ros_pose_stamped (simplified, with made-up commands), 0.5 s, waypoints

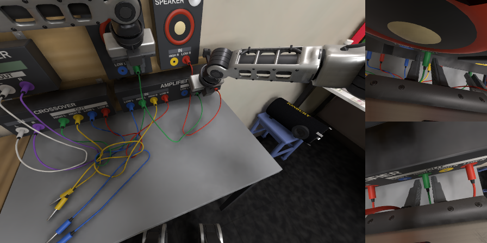R 586 -58 890, 52 20 -83, 35 -94 0, 23. L 537 144 1017, 45 17 -88, 35 -94 0, 23. Base. Head 0 49. Camera 118 0 1244, 66 0 -75, 0 -100 0
right_pose: {position: {x: 0.5860, y: -0.0578, z: 0.8900}, orientation: {x: -0.941, y: -0.169, z: -0.287, w: 0.053}}
right_gripper: {position: 0.0228}
left_pose: {position: {x: 0.5366, y: 0.1440, z: 1.0171}, orientation: {x: -0.954, y: -0.174, z: -0.242, w: 0.044}}
left_gripper: {position: 0.0228}
base: {forward: 0.0000, left: 0.0000, turn_left: 0.000}
head: {pan: -0.001, tilt: 0.855}

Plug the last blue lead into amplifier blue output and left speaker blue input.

right_pose: {position: {x: 0.5733, y: -0.0625, z: 0.9082}, orientation: {x: -0.940, y: -0.170, z: -0.291, w: 0.052}}
left_pose: {position: {x: 0.5260, y: 0.1406, z: 1.0356}, orientation: {x: -0.954, y: -0.169, z: -0.243, w: 0.043}}
base: {forward: -0.0007, left: -0.0002, turn_left: -0.001}
